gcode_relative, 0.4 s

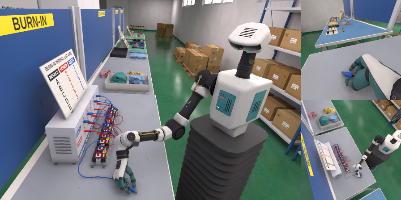R 534 -67 867, -28 57 -77, 89 45 1, 14, tips 15 26 124, 15 67 125, 7 43 74, -10 40 66, -22 39 60. Base. Camera 821 434 1619, -52 -73 -44, -84 54 8

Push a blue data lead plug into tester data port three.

G91 G1 X0.0 Y0.2 Z-2.7 A0.0 B0.0 C0.0 S9.5
M100 (thumb) 0.6 5.5 -0.6
M100 (index) 0.2 -5.3 0.0
